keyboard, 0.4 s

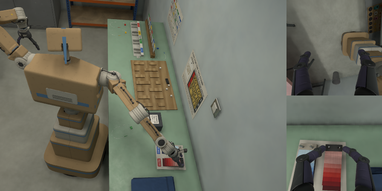R 479 1467 616, 61 79 2, 4 -1 -100, 45, tips 0 -31 146, 0 31 147. L -661 1293 1351, 0 100 0, 99 0 -16, 126, tips 0 75 146, 0 -74 147. Base. Camera 1528, 12 79 60, 99 -15 0

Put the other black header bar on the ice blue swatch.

R> a6 r17 w72 j1
